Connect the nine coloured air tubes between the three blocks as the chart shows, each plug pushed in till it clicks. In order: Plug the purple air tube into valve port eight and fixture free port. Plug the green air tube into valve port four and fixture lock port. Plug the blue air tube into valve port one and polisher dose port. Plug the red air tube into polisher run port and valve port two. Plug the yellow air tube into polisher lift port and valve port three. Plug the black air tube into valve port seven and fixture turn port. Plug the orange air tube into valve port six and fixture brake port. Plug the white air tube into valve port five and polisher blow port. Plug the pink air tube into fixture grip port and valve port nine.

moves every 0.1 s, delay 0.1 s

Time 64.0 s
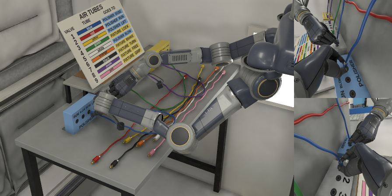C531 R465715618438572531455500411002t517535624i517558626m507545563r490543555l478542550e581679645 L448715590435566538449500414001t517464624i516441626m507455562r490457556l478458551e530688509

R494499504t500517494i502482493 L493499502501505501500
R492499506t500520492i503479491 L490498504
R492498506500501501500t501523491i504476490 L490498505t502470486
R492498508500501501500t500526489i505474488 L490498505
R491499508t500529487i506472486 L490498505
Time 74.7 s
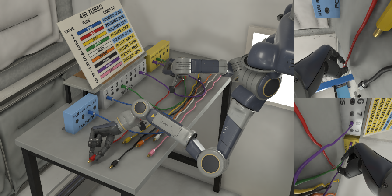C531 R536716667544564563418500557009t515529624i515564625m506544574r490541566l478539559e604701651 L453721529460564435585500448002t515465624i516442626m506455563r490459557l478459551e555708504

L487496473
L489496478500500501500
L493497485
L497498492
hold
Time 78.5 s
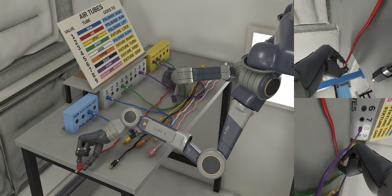C531 R534726666539564567414500551001t515535624i516558626m506544568r490541560l479540555e608704649 L445719516460564435586500448002t516465625i517442626m506455563r490457556l478458551e553705500

R501503500499500500500m500500497r500501497l500501498
R501501500
R502499499t503522491m500500497r500501498l500500498
R502494500
R501489500
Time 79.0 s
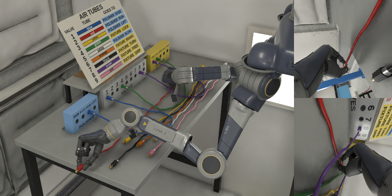C531 R534725666539564566414500551000t515536624i519558626m506544564r490542557l479541552e608704649 L445720516460564435585500448002t516465625i517442626m506455563r490457556l478458551e553705500

R501489500t503515495i500483493m500501499r499501499l500501499
R502494500t503509497i499488496
hold
Ri500489496
Rt502511497
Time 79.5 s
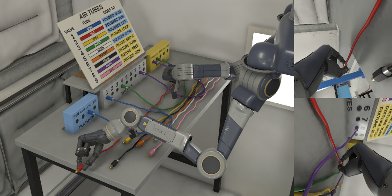C531 R534722666539564566414500551002t516535624i517558626m506545563r490543556l478542551e607703650 L445719516460564435586500448002t516465625i517442626m506455563r490457556l478458551e553705500

Rt501512497i501488496
R502495500t501515495i502486495 L503496500t503484494e498497497
R503489500 L504493500
R509480499 L509485499
R517473497i503485495 L517477498
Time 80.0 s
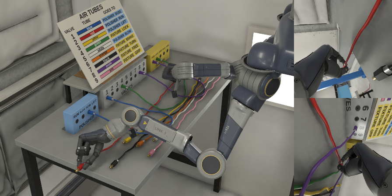C531 R534720666539564566414500551002t517535624i516558626m506545563r489543556l478542551e606703650 L445718516460564435585500448002t517465624i517441626m506455563r490457556l478458551e553705499

R528471495 L529474495500499500500
R539475493t501515495i503484494 L540476493500498500500t501482494i502518494
R547482491500499500500t501518493i503480492e525518492 L549481492500497500500t502479492i503521492
R552489490500498499500t501521492i503477490e535529474 L553488492500495500500t502476490i504524489
R551493490500498499500t501524490i504474488e540530464 L552492492499495499500t502474488i505527487
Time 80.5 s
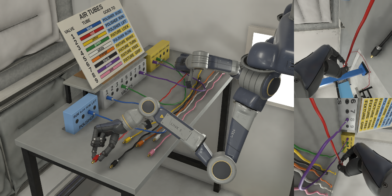C531 R550707661537565566413499549001t517536624i517559626m506545563r489543556l478542551e613707650 L462707513461564434587501450001t517464624i516441626m506455563r490457556l478458551e562709498

R546495491501497500500t501526488i503471486e540525462 L548494494499495499500t502471487i504530485
R525493493501495500500t502529487i504469484e524514474 L530493501500498499500t502470486i506531485
R499489495501492500500t502527488i505470486e502502492 L509491511500504499500
R474485497502489501500t502524490i505473488e482493507 L487488521499509500500
R457484498502487502500t500517494i503481493 L473486527500513500500t502476489i505526488m500500499
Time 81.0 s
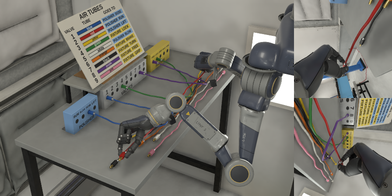C531 R565701656529564571408498539001t517536624i516558626m506545563r489543556l478542551e625716636 L480702513462564434587500450001t517464624i516441626m506455563r490457556l478458551e571714502

R450484497502485502500t500514495i503484494 L469486530500516500500t500484494i503518493r500499500e464480480
R450486494502484502500t500517494i503480492 L470487531500518500500e468480484
R452488492501483502500t501521492i504477490 L472489530501519500500t500480492i504522491
R454490491501482502500t502524490i505474488 L474491529501520500500t501477490i505525489
R456492489501482502500t503527488i506472486 L477494527500520500500t502474489i505527488
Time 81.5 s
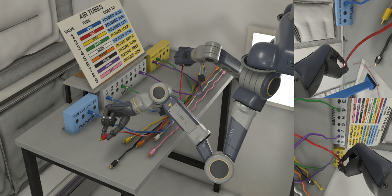C531 R539694655509562578401496514001t516535624i516558626m506545563r489543556l478542551e613710642 L465696529445564447570500428001t517464624i516441626m506455562r490457556l478458551e557705496

R458494488501482502500t504530486i504469484 L479495525500520501500t502471487i506530485
R461495487501482501500t505530486 L482496524501520501500t502470486i506531484
R464497485501482501500t506530486i506470485 L485497522501519500500
R467498484501482501500 L487498521501519500500
R469499483501482500500 L488499520501520501500
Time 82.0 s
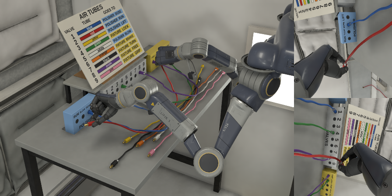C531 R515691649482560578402495481001t514536624i516558626m506545563r489543556l478542551e605704645 L453694544430565470539499408001t516464624i516442626m506455562r490457556l478458551e548698493

R470501483500482499500 L490500519500520501500
R471503482500482499500 L492501518500520500500
R473505482500482499500 L493502517501520500500
R475507481500482499500e493490508 L494503517501519500500
R475509481499482499500 L495506517500519500500
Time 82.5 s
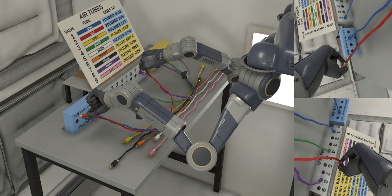C531 R497692640459559569413497451001t514536624i516558626m506545563r489543556l478542551e600699648 L447695556424565498503500400001t515464624i516442626m506455562r490457556l478458551e542692492

R475511481499482498500 L496508516500519500500t504473488i505528487
R476515481499482498500 L496511516500519500500
R477520481499482498500 L495515515500519500500t502481493i503520492
R478525482498483497500 L495521515500518500500t502486495i503515494
R479529484498485497500 L496525514501516501500e486494516
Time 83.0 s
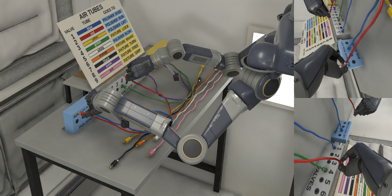C531 R481699630441561552434500425001t514536624i516558626m506545563r489543556l478542551e594693650 L444701566428565525467500406001t515464624i516442626m506455562r490457556l478458551e535688497

R484529489498489498500 L496525511500513501500
R490526492499492499500 L497523507500508500500
R495520496 L500518505500504500500
R499513499t507530486 L501511502
R502506500t507524490i505476489 L501505500
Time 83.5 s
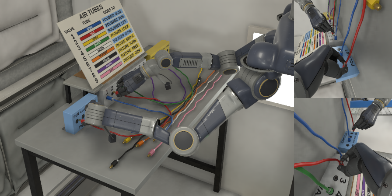C531 R472713624435565540449501414001t514536624i516558626m506545563r489543556l478542551e591690648 L442714572435565539449500414002t516464624i517441626m506455562r490457556l478458551e531687504

Rt506516494i503484494m500500499
Rt505514495i503486495
R501500501t503515495i502486495
Rm500500501
hold
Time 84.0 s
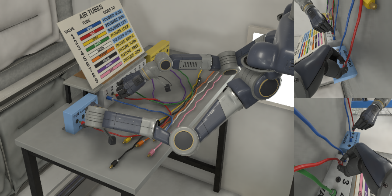C531 R472715624435565539449501414002t517534624i517558626m506545562r489543556l478542551e591691648 L442715572435565539449500414002t516464624i517441626m506455562r490457556l478458551e531687505

hold
hold
hold
hold
hold
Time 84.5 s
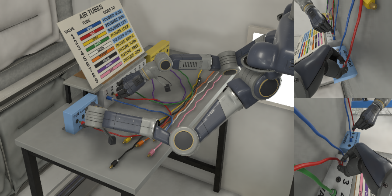C531 R472715624435565539449500414002t517534624i516558626m506545563r489543556l478542551e591691648 L442715572435565539449500414002t516464624i517441626m506455562r490457556l478458551e531687505

hold
hold
hold
hold
hold
R500498502498500498500 L499498501499502499500
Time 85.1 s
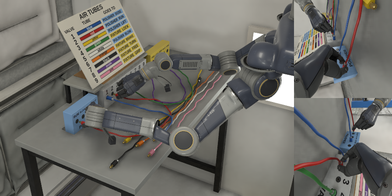C531 R472715624435565539449500414002t517534624i516558626m506545563r489543556l478542551e591691648 L442715572435565539449500414002t516464624i517441626m506455562r490457556l478458551e531687505

R499497503497500496500t501516494 L497498501498503497500
R498498503498500497500 L496498503
R498499503 L496498503
R498498503 L496498504
R497498503 L496498503
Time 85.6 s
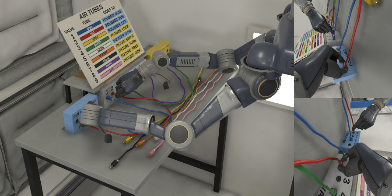C531 R471715625437568537449500414002t516534624i516558626m506545563r489543556l478542551e589688648 L440715573438567540446500416002t516464624i517441626m506455562r490457556l478458551e527683507

hold
hold
Rt502519494i503483494 Lt501483494i502519493
Rt502517494i503485494 Lt502480492i503522491
Rt502520493i503482493 Lt502477491i504525489
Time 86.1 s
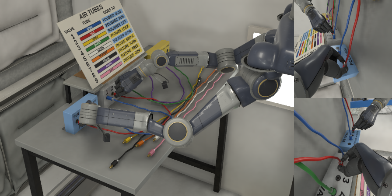C531 R470715626437568537449500414002t516534624i516558626m506545563r489543556l478542551e588687647 L439715573438567540446500416001t516464624i516441626m506455562r490457556l478458551e526682509

Rt502523491i504479491 Lt502474489i505528487
Rt502520493i503483493 Lt503472488i506530486
Rt502522492i504481492 Lt503471486i506532484
Rt502525490i504478490 L501499501
R501500500t502523491i502480491
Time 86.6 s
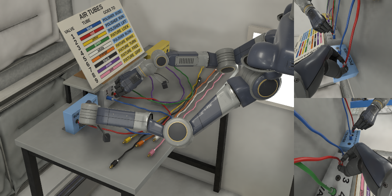C531 R470715626437568537449500414002t517534624i518557626m506545563r489543556l478542551e588687647 L439715573438567540446500416001t516464624i516441626m506455562r490457556l478458551e526682509

Rt502525490i500478490
Rt503527488i502475488
Rt503530486i502472486
Rt504531485i504471485
hold
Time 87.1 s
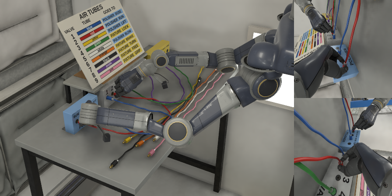C531 R470715626437568537449500414001t516535624i517557626m506545563r489543556l478542551e588687647 L439715574438567540446500416000t516463624i516441626m506455562r490457556l478458551e526682509

R499499501t504530486 L499499501500501501500
R496499502500502501500 L496499502501502503500
R494498503501502502500t503528488i505474488 L493499503502502503500
R492498505t503530486i506472486 L492499504
R491498507t502531486 L491497505t501472487
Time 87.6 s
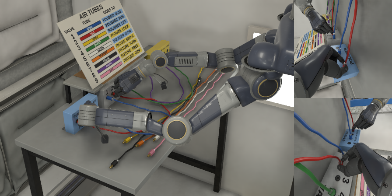C531 R468715626437568539448500415001t518535624i516557625m506545563r489543556l478542551e587687647 L437715574437565542444500417000t517463624i516441626m506455562r490457556l478458551e525681511

R490498509t500531486 L489498506
R490499508500501501500 L489498506
Rt498530486i506471485
R496500505 L496499502t500471487
R500500503 L501499500
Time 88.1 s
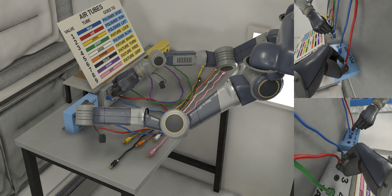C531 R467714627438568538448500415001t522534624i516556625m506545563r489543556l478542551e585685646 L436715575438566543444500417000t519463624i516441626m506455562r490457556l478458551e523678514

R502501501 L503500500
R503501501 L503499499
R501500502 L502499500
R498500504 L499499502
hold
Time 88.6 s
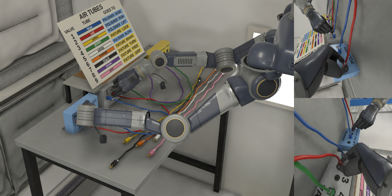C531 R467715626437567539447500415001t521534624i516556625m506545563r489543556l478542551e587687646 L436715575437565543444500417000t518463624i516441626m506455562r490457556l478458551e525681512

R498500504 L499499502
hold
hold
Rt499522492i504479491
R499500502t499507498i501494498
Rt500499500i500501500
